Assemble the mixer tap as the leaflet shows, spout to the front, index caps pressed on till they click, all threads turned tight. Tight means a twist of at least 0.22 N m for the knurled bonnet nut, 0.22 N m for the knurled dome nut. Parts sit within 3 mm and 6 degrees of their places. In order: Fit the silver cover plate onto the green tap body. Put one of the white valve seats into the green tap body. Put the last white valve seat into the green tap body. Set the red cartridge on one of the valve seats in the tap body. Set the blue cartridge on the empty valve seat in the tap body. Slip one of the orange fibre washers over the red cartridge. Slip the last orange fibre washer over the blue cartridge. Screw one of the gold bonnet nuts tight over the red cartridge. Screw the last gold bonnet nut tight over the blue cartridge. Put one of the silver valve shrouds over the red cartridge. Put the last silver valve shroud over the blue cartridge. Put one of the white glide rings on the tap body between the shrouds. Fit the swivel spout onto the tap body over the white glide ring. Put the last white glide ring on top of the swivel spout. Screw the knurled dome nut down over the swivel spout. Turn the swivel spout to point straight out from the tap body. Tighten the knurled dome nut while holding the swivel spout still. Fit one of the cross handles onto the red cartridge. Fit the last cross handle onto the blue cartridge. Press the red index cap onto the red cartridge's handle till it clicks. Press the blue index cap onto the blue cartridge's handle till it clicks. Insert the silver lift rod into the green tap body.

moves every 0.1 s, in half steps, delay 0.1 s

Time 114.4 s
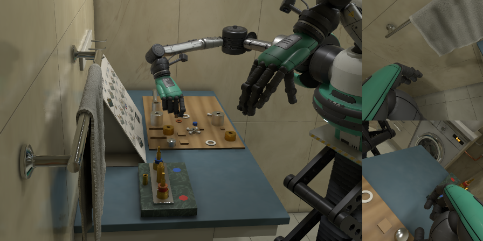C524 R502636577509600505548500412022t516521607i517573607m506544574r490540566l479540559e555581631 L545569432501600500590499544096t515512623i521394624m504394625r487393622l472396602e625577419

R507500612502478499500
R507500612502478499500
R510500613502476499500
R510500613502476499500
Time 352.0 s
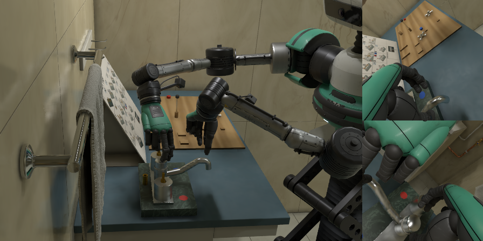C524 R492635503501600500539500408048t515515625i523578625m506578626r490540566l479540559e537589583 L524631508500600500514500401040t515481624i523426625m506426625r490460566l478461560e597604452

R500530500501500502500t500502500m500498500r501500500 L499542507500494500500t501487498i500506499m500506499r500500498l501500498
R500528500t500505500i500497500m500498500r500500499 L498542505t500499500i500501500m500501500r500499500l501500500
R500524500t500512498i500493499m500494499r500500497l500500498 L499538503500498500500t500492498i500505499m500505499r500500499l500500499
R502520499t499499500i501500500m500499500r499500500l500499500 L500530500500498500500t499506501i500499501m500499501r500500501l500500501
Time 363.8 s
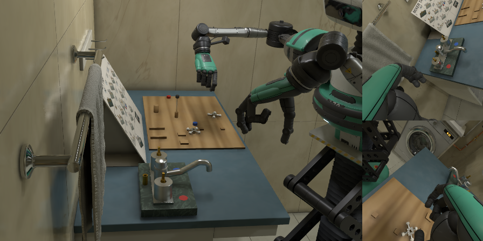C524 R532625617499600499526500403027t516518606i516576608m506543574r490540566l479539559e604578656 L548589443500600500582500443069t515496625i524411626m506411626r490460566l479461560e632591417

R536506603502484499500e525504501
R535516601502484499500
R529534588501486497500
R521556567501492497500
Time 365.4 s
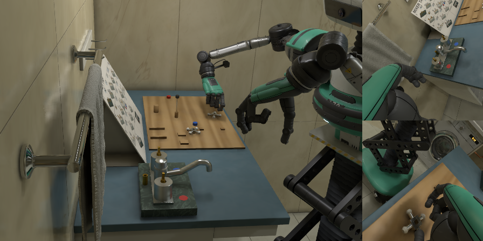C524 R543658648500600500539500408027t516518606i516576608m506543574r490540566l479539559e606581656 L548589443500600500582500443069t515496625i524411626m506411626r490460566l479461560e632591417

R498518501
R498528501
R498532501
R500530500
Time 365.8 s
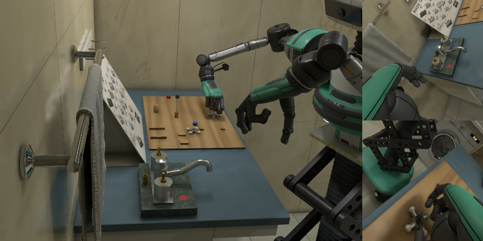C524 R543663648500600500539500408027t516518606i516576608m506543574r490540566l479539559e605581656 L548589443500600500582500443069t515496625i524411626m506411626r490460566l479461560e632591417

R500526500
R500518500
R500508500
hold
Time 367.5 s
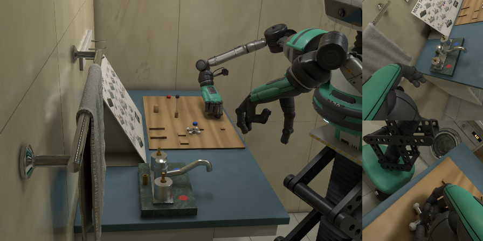C524 R543667648500600500539500408014t517525606i518564607m506543570r490540562l479539555e602582656 L548589443500600500582500443069t515496625i524411626m506411626r490460566l479461560e632591417

R500498500m500501498
R500488500
R500472500e516502501
R500450500
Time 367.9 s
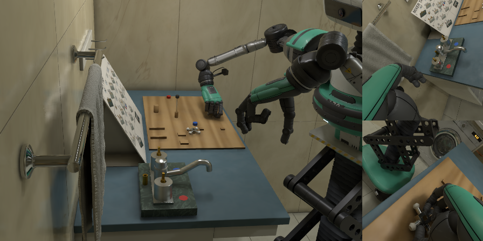C524 R543667648500600500539500408014t517525606i518564607m506544567r490541560l479540554e603582656 L548589443500600500582500443069t515496625i524411626m506411626r490460566l479461560e632591417

R498432496
R495426480500502500500r499501500
R488430461499506498500t500502499i501496499r499501499
R480448434499516498500m500500499r500501498l500501499
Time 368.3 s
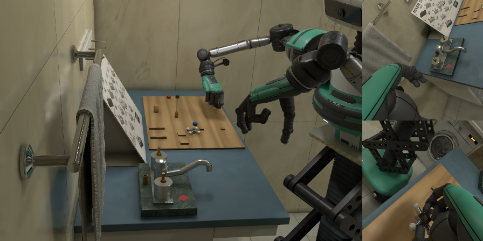C524 R543654647499600500539501408014t517525606i518564607m506544567r490541560l479540554e607581656 L548589443500600500582500443069t515496625i524411626m506411626r490460566l479461560e632591417

R473468411500524500500t500503499i501495498m500500498
R468482398500526500500m500500497r500501498l500501498
R468488396498526501500t500504498i501494497r500501498
R469492395498524501500m500501498
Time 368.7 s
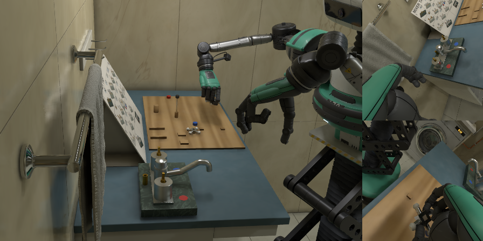C524 R537646630500600501525501403014t517525607i518564608m506544565r490542558l478542552e608580656 L548589443500600500582500443069t515496625i524411626m506411626r490460566l479461560e632591417

R469492395498524501500
R467492394498526501500e472508498
R467492394498526501500
R467492394498526501500
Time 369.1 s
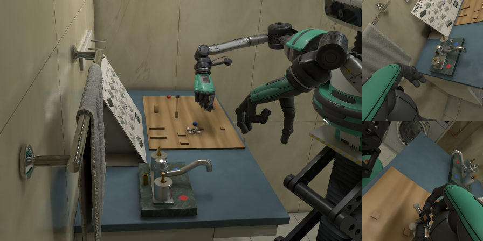C524 R531645608501600501508500400014t517526607i518565608m506545563r490543556l478542551e603580656 L548589443500600500582500443069t515496625i524411626m506411626r490460566l479461560e632591417

R468492396501524502500
R468492396499524503500
R469492395499526503500
R469492395498526501500
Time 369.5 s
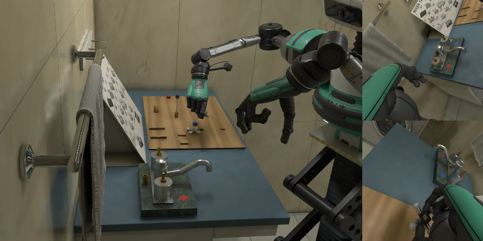C524 R524643587501600501490501400014t517526607i518565608m506545563r490543556l478542551e593581654 L548589443500600500582500443069t515496625i524411626m506411626r490460566l479461560e631591417

R467492394498524501500
R467494394499524503500
R467492394499526503500
R467492394499526503500
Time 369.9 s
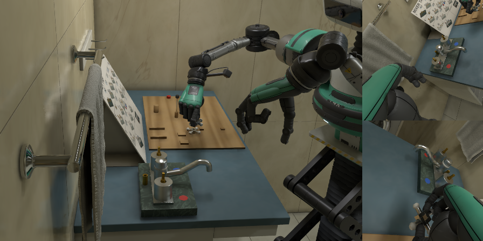C524 R517641565501600500473500404014t517526607i518565608m506545563r490543556l478542551e578582649 L548589443500600500582500443069t515496625i524411626m506411626r490460566l479461560e631591417

R468492396501526502500
R468492396501524502500e421506438
R467490394499524503500
R465490395499526503500
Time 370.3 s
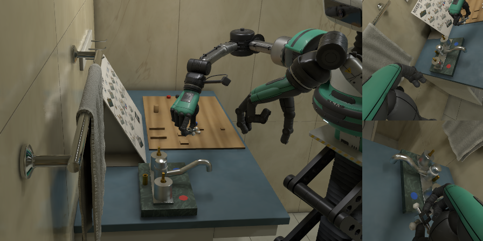C524 R511640543501600500456501410014t517526607i518565608m506545563r490543556l478542551e562585638 L548589443500600500582500443069t515496625i524411626m506411626r490460566l479461560e632591417

R467494394499526503500
R467492394499526503500
R467492394501524502500
R467492394502524504500e451498397
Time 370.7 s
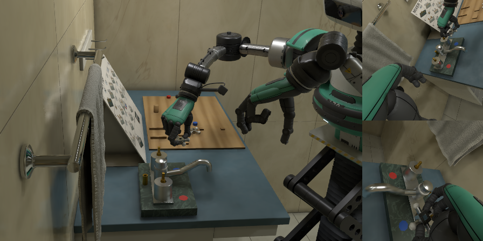C524 R504638521501600500440500420014t517526607i518565608m506545563r490543556l478542551e547586621 L548589443500600500582500443069t515496625i524411626m506411626r490460566l479461560e632591417

R467492394502524504500e460494393
R467492400499524503500e469496395
R470492410499522503500e479496401
R478496431499518503500
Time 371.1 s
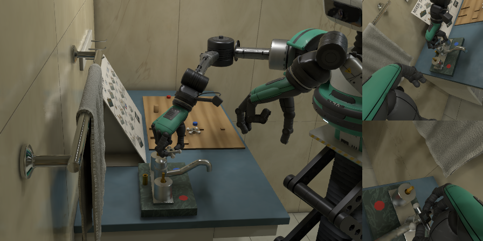C524 R497636500501600500428501431014t517526607i518565608m506545563r490543556l478542551e539585599 L548589442500600500582500443069t515496625i524411626m506411626r490460566l479461560e632591417

R485494454499512503500
R491496478
R497498493501502502500t499500498i501495498
Rt499499499i500496499m500499501
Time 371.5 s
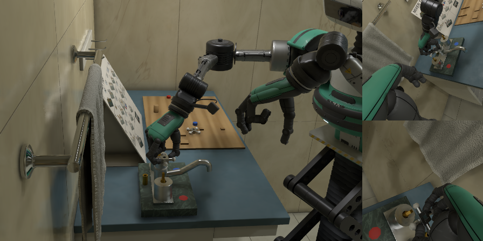C524 R494636489501600500422500438014t517526607i518565608m506545563r490543556l478542551e537585587 L548589442500600500582500443069t515496625i524411626m506411626r490460566l479461560e632591417

Rm500499502r500500501l500499501
R500500500m500499503r500499502l501499502
R500506491501500502500
R499514480
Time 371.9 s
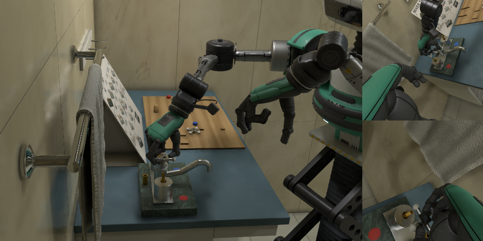C524 R494636489500600500421500438015t516524606i518564608m506544565r490542558l478541552e537585587 L548589443500600500582500443069t515496625i524411626m506411626r490460566l479461560e632591417

R499518476501500502500
R501516479501500502500
R501516488
R500516496
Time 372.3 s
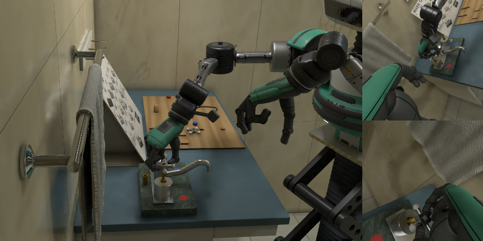C524 R494639485499600501421500438014t516524606i518564608m506544566r490542559l479541553e537587582 L548589442500600500582500443069t515496625i524411626m506411626r490460566l479461560e632591417

R500518500
R500520500
R500522500
R501522502
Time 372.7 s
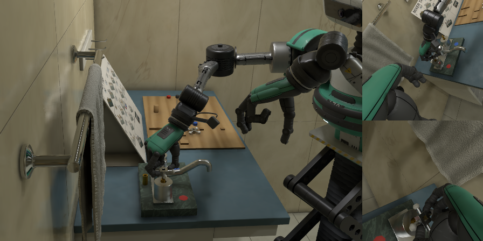C524 R494643484499600501421500438014t516524606i518564608m506544566r490542559l479541553e537588581 L548589443500600500582500443069t515496625i524411626m506411626r490460566l479461560e632591417

R501512502
hold
hold
R501500502i500498499m500500501r500500501l500500501
Ri500499500r500500501l500500501
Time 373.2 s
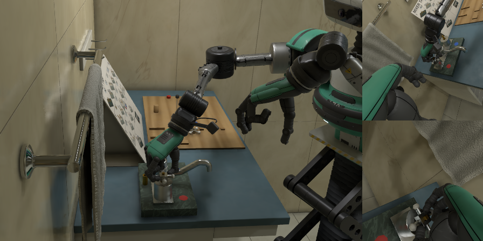C524 R494646484499600501421500438014t516524606i518564608m506544566r490542559l479541553e537590581 L548589442500600500582500443069t515496625i524411626m506411626r490460566l479461560e632591417

Rt500499500i500501500m500500499r500500499l500500499
Rt500498500i500501500m500500499r500500499l500500499
Rt500497500i500502500
Rt500497500i500502500
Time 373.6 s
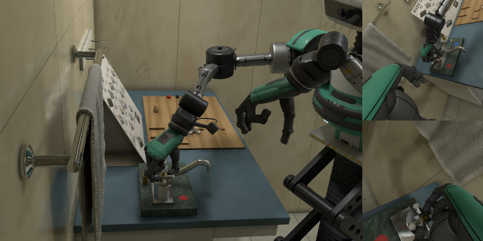C524 R494646484499600501421500438017t516523606i518565608m506544566r490542558l478541553e537590581 L548589442500600500582500443069t515496625i524411626m506411626r490460566l479461560e632591417

Rt499497500i499504500
Rt499499500
Rt500501500m500500501r500500501l501500501
Rt501502500i500503499m500499505r500499504l501498503
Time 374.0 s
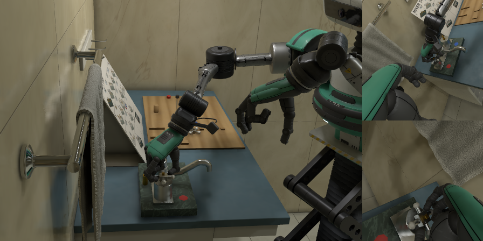C524 R494646484499600501421500438022t515520606i517569608m506544566r490542558l478541553e537590582 L548589443500600500582500443069t515496625i524411626m506411626r490460566l479461560e632591417

R502496499m500500506r500499504
R500482500i500502500m500500506r500499504l500498503
R501464506500498500500t500497500i499503500r500500504l500500502
R508456534500492500500t500496500i499505500m500500502r500500502l500500502e499476540
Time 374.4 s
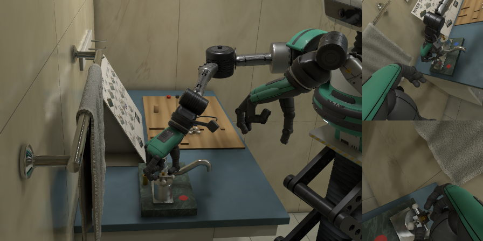C524 R494644484499600501421499438021t516522606i517572607m506544572r491540563l479538557e537589582 L548589442500600500582500443069t515496625i524411626m506411626r490460566l479461560e632591417

R514460566500486500500t500496500m500500501r499500502
R520474592500480500500l500500502
R523490609501478497500m500500501r500500501
R523500613501476497500
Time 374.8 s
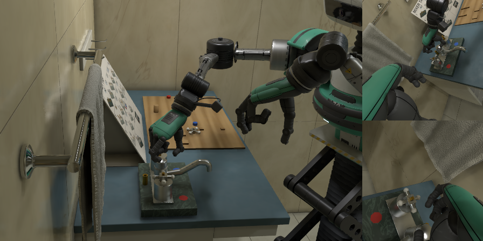C524 R497637499498600501429499430027t516517606i516577607m506544574r490540566l479539559e538586595 L548589443500600500582500443069t515496625i524411626m506411626r490460566l479461560e632591417

R525500612499476498500
R525500612499476498500
R525500612501474497500
R525502612501474497500
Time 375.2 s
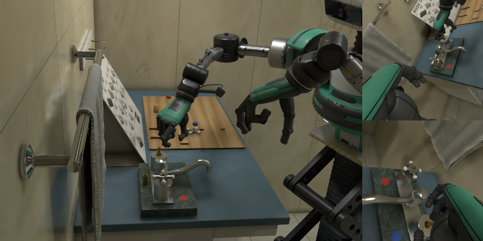C524 R502637522498600500441499419028t516517606i516577607m506544574r490540566l479539559e546586619 L548589442500600500582500443069t515496625i524411626m506411626r490460566l479461560e632591417

R524500610501476497500
R525500612501476497500
R522500611501476497500
R522500611499476498500
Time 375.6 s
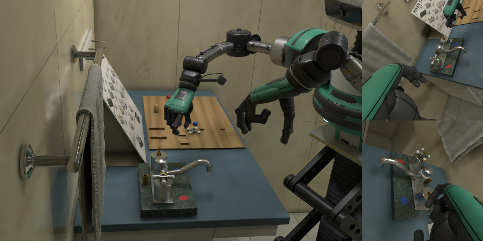C524 R507637545498600500457499410028t516517606i516577607m506544574r490540566l479539559e560585636 L548589443500600500582500443069t515496625i524411626m506411626r490460566l479461560e632591417

R525500612501476497500
R523500613501474497500
R522500611501474497500e567492537
R523502613499476498500e566498530 Le504496498
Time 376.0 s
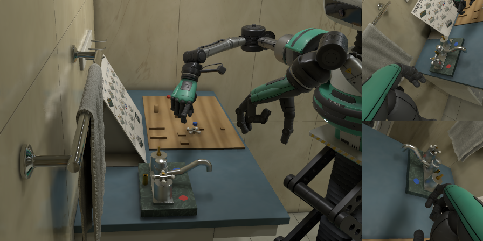C524 R511637568499600500473500404028t516517606i516577607m506544574r490540566l479539559e575582648 L548589443500600500582500443069t515496625i524411626m506411626r490460566l479461560e632591417

R523502613499476498500
R522502611499474498500
R524512610501474497500
R520532597501478497500
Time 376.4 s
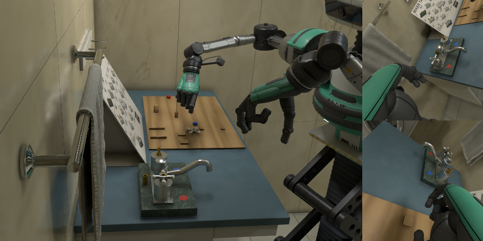C524 R516638591499600499490499400028t516517606i516577607m506544574r490540566l479539559e588581653 L548589443500600500582500443069t515496625i524411626m506411626r490460566l479461560e632590416

R515556577501482497500
R511576550
R506580526502496499500
R504568509
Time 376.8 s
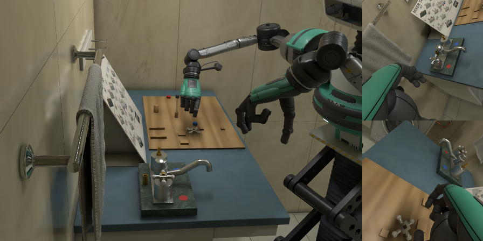C524 R519650605500600499501499400028t516517606i516577607m506544574r490540566l479539559e592581654 L548589443500600500582500443069t515496625i524411626m506411626r490460566l479461560e632590416

R502546504
R501524502
hold
hold
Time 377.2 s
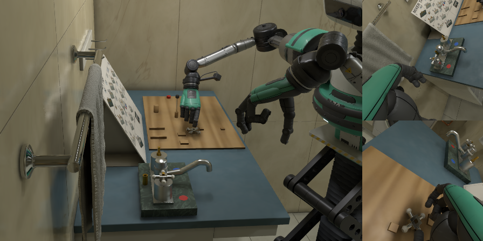C524 R519659605500600500501500400028t516517606i516577607m506544574r490540566l479539559e590581654 L548589443500600500582500443069t515496625i524411626m506411626r490460566l479461560e632590416

hold
R500510500
R500524500500502500500
R500532500
R500530500
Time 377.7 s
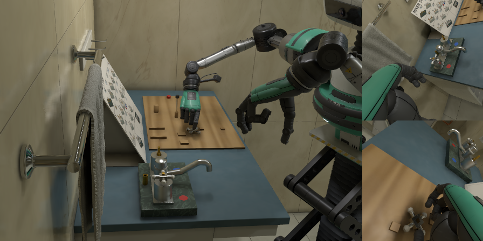C524 R519661605500600500501500400028t516517606i516577607m506544574r490540566l479539559e589581653 L548589443500600500582500443069t515496625i524411626m506411626r490460566l479461560e632590416

R500528500
R500522500
R503514501
hold
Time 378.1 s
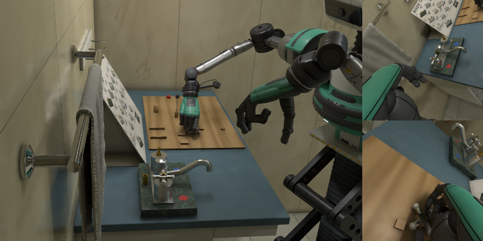C524 R519667605500600500500500400028t516517606i516577607m506544574r490540566l479539559e587582653 L548589443500600500582500443069t515496625i524411626m506411626r490460566l479461560e632590416

hold
Rt500503500i500498501
Rt501508500i501492501
Rt501512500i501488501
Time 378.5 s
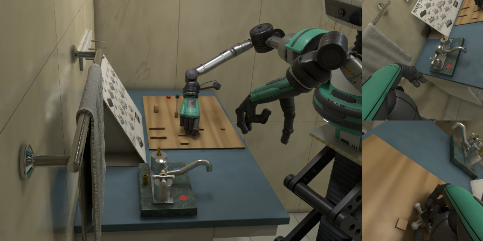C524 R519667605500600500500500400026t516519606i516576607m506544574r490540566l479539559e587582653 L548589443500600500582500443069t515496625i524411626m506411626r490460566l479461560e632590416

Ri501488500
hold
Rt499494499i500499499
Rt500496499i501497498m500500498r500500498l500501499
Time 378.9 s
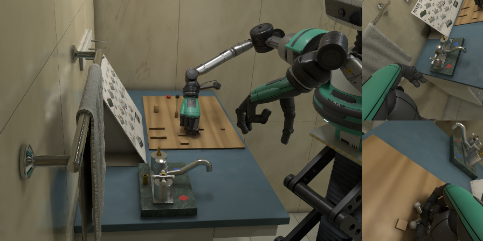C524 R519667605500600500500500400014t517526607i517567608m506544574r490540566l479539559e587582653 L548589442500600500582500443069t515496625i524411626m506411626r490460566l479461560e632590416

Rt500500498i501495497m500500497r500500497l501500497
Rt500505499i501493498m500500497l501501497
Rm500500497r500500497
Rt501505499i501494499m500500497r500500497l501500498
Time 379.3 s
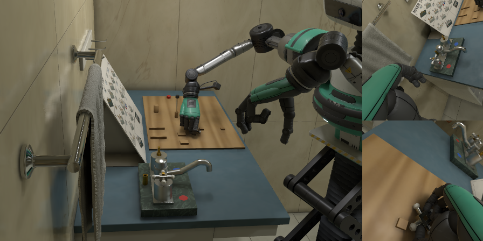C524 R519668606500600500500500400014t517524606i518564607m506544571r490540563l479539556e587582653 L548589443500600500582500443069t515496625i524411626m506411626r490460566l479461560e632590416

Rm500500497l500500498
Rm500500497r500500497l500500498
R500498500i501493497m500500497l500500498
R499488498t500503498m500500497r500501497l500501498
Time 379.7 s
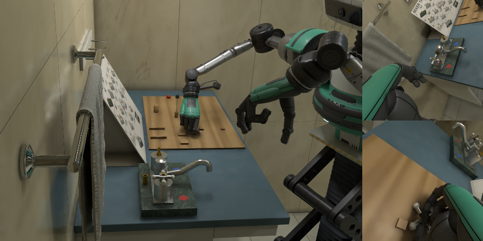C524 R519667606500600500500500400013t517526607i518565608m506544567r491540560l479540554e587582653 L548589443500600500582500443069t515496625i524411626m506411626r490460566l479461560e632590416

R497476495
R491468478500508500500m500501497l500501498
R485464454500516500500r499501499
R474464428500524500500
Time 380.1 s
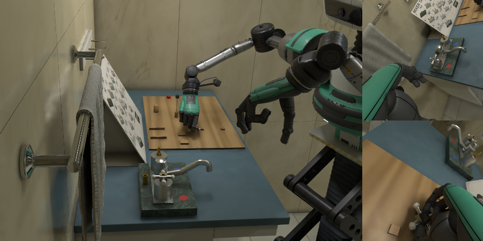C524 R518662602500600500496500400013t517526607i518565608m507544564r491541557l479541552e588582653 L548589443500600500582500443069t515496625i524411626m506411626r490460566l479461560e632590416

R466466412500528500500
R465466404500530500500r500501499l500501500
R464466402500532500500
R464466402500532500500
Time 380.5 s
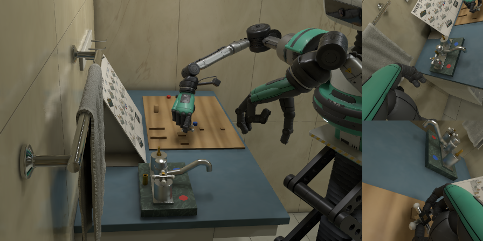C524 R511655584500600500477500403014t517526607i518565608m507545563r490542556l478541551e583582651 L548589443500600500582500443069t515496625i524411626m506411626r490460566l479461560e632590416

R465466404499532503500
R465466404499532503500
R465468404501532502500
R465466404500532500500
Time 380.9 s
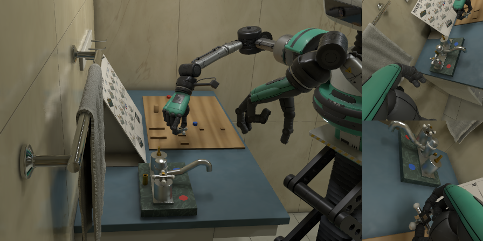C524 R504648564500600500455500411014t517526607i518565608m507545563r490542556l478542551e572583646 L548589443500600500582500443069t515496625i524411626m506411626r490460566l479461560e632590416

R465466404500534500500e436502451
R465466404501534502500
R463466405501532502500
R466468410499530503500
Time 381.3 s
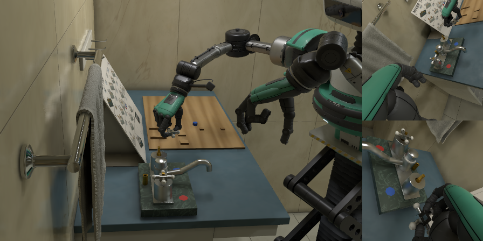C524 R496642544500600500436500424014t517526607i518565608m507545563r490542556l478542551e559584635 L548589443500600500582500443069t515496625i524411626m506411626r490460566l479461560e632590416

R469472417499528503500
R477478438501522502500
R485484459501514502500
R491492482500508500500
